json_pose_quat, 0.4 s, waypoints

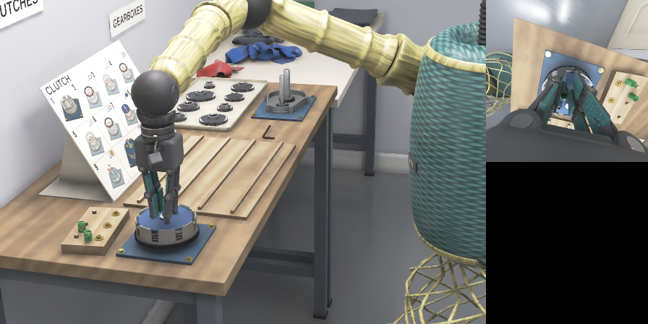R 758 209 103, 0 0 -100, 93 -37 0, 15. Base. Camera 714 1639 793, -7 -92 -39, -100 9 -3
{"arm": {"position": [0.758, 0.209, 0.103], "rotation": [0.002, 0.826, 0.563, 0.001], "gripper": 0.015}, "base": [0.000, 0.000, 0.000]}

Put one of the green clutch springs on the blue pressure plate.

{"arm": {"position": [0.759, 0.209, 0.086], "rotation": [0.001, 0.826, 0.563, 0.002], "gripper": 0.000}}
